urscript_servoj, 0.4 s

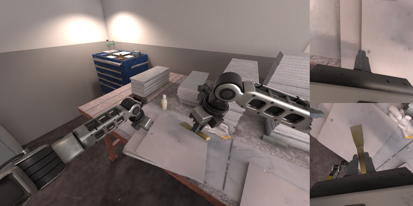R joints 65 59 -59 121 73 -93 41, 424 -230 1000, 25 7 -97, 26 -97 0, 18. L joints 60 5 -64 63 51 -70 6, 575 -39 879, 31 -29 -91, -70 -71 -1, 0. Torso joints 443. Base. Head -9 34. Camera 127 -14 1336, 82 -13 -55, -16 -99 0
servoj([1.1260, 1.0341, -1.0316, 2.1138, 1.2778, -1.6158, 0.7164]) # right
rq_move(212) # right
servoj([1.0523, 0.0925, -1.1248, 1.1077, 0.8854, -1.2137, 0.1007]) # left
rq_move(255) # left
set_torso([0.443])
set_base([0.000, 0.000, 0.0000])
set_head([-0.1568, 0.5887])

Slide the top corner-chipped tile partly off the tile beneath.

rq_move(255) # right
servoj([1.0533, 0.0993, -1.1198, 1.1174, 0.8928, -1.2213, 0.0989]) # left
set_base([0.000, 0.000, 0.0009])
